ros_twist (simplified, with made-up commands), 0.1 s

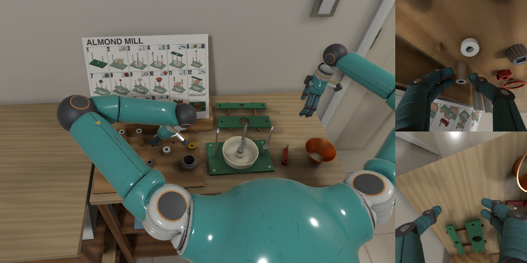R 562 -293 99, 3 11 -99, -96 27 0, 74, tips 0 -46 145, 12 45 147, -12 45 146. L 484 270 50, 35 41 -85, -76 65 0, 27, tips 0 22 145, 12 -22 146, -12 -22 147. Base. Camera -191 207 890, 63 -8 -77, -9 -100 2

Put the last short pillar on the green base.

right_twist: {linear: {x: 0.000, y: 0.000, z: 0.000}, angular: {x: 0.00, y: 0.00, z: 0.00}}
right_gripper: {position: 0.075}
right_thumb: {thumb_x: 0.000, thumb_y: 0.000, thumb_z: 0.000}
right_index: {index_x: 0.000, index_y: 0.000, index_z: 0.000}
right_middle: {middle_x: 0.000, middle_y: 0.000, middle_z: 0.000}
left_twist: {linear: {x: 0.000, y: 0.000, z: 0.000}, angular: {x: 0.00, y: 0.00, z: 0.00}}
left_gripper: {position: 0.020}
left_thumb: {thumb_x: 0.000, thumb_y: -0.033, thumb_z: 0.000}
left_index: {index_x: 0.000, index_y: 0.023, index_z: 0.000}
left_middle: {middle_x: 0.000, middle_y: 0.039, middle_z: 0.000}
cmd_vel: {linear: {x: 0.000, y: 0.000}, angular: {z: 0.00}}
